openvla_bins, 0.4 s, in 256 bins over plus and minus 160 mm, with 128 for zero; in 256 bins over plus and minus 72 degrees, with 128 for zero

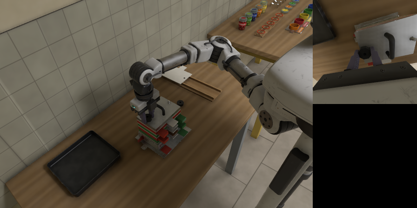R -35 55 939, 7 71 70, 69 -54 48, 32. Base. Camera 856, -7 -71 -70

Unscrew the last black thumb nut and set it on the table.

128 128 127 121 66 67 52 128 128 128
